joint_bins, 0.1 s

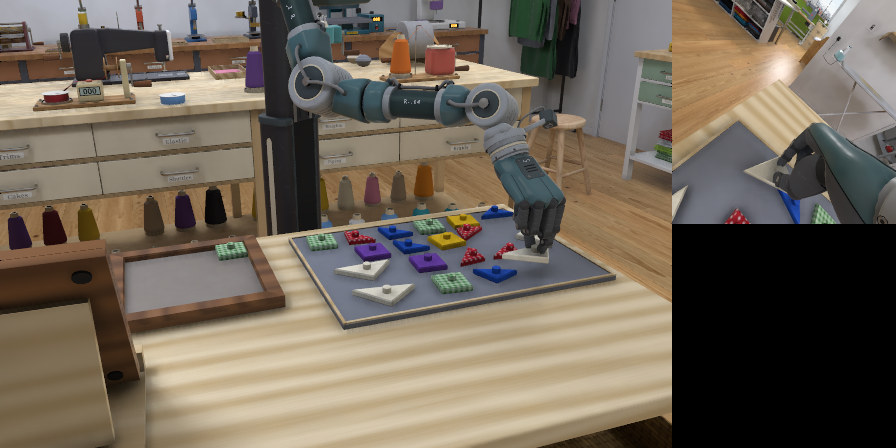R joints 29 15 -18 66 -1 -60 39, 664 -224 62, 2 2 -100, 92 -40 1, 1, tips 14 34 125, 16 56 126, 7 44 66, -10 41 59, -22 40 53. Torso joints 826. Base. Camera 1031 -1111 458, -62 70 -36, 76 65 -2

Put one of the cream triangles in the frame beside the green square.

118 138 134 141 137 126 122 1 128 127 128 127 130 129 128 128 127 128 128 128 128 128 128 128 128 128 128
